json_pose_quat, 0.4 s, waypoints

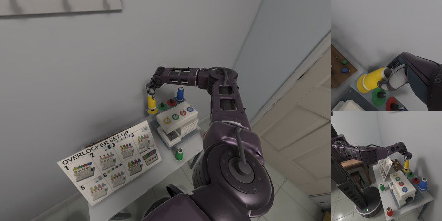R 561 -383 314, 0 0 -100, 99 -11 0, 22, tips 13 16 105, 12 62 106, 5 38 53, -8 36 47, -18 35 43. Base. Head -45 46. Camera 108 -61 752, 49 -49 -72, -71 -71 0
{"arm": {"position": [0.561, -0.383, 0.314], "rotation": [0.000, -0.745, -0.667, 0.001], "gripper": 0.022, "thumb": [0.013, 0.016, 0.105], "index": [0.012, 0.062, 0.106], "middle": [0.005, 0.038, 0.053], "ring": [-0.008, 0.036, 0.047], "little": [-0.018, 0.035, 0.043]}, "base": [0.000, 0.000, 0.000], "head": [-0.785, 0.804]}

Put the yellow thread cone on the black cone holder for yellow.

{"arm": {"position": [0.561, -0.383, 0.280], "gripper": 0.007, "thumb": [0.013, 0.029, 0.102], "index": [0.014, 0.049, 0.103], "ring": [-0.008, 0.035, 0.048]}, "head": [-0.782, 0.804]}
